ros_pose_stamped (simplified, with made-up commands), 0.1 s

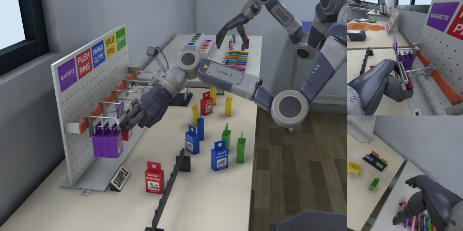R 462 -323 983, 0 0 -100, 100 0 0, 96, tips 15 -12 123, 21 106 124, 4 106 125, -13 107 122, -28 104 102. L 691 382 932, 69 0 -72, 0 -100 -1, 40, tips 16 -17 125, 24 -72 125, 6 -72 125, -10 -43 57, -22 -41 52. Base. Camera 335 1330 1388, 21 -89 -40, -98 -22 -3
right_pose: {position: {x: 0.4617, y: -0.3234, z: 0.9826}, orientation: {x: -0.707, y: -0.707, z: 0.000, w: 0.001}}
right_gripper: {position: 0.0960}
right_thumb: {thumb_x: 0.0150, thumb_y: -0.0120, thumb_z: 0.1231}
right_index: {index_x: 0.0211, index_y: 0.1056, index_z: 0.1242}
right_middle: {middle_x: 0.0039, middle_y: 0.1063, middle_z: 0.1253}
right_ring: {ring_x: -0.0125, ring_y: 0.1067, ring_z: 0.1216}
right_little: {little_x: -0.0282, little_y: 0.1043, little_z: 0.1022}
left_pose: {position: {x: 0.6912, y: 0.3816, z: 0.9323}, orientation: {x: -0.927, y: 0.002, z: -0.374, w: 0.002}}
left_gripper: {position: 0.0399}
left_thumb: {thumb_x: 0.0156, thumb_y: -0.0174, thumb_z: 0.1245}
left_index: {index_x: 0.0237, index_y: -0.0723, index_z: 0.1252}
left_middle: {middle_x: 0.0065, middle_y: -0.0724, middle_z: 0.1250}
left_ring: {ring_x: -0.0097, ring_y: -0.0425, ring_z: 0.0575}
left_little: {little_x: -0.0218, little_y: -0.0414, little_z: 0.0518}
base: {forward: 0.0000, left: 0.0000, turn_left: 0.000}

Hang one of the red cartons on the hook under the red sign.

right_pose: {position: {x: 0.4616, y: -0.3233, z: 0.9827}, orientation: {x: -0.707, y: -0.707, z: 0.000, w: 0.001}}
left_pose: {position: {x: 0.6909, y: 0.3818, z: 0.9311}, orientation: {x: -0.927, y: 0.002, z: -0.375, w: 0.002}}
left_gripper: {position: 0.0430}
left_thumb: {thumb_x: 0.0156, thumb_y: -0.0154, thumb_z: 0.1245}
left_index: {index_x: 0.0237, index_y: -0.0743, index_z: 0.1252}
left_middle: {middle_x: 0.0065, middle_y: -0.0744, middle_z: 0.1250}
left_ring: {ring_x: -0.0097, ring_y: -0.0427, ring_z: 0.0575}
left_little: {little_x: -0.0213, little_y: -0.0406, little_z: 0.0525}
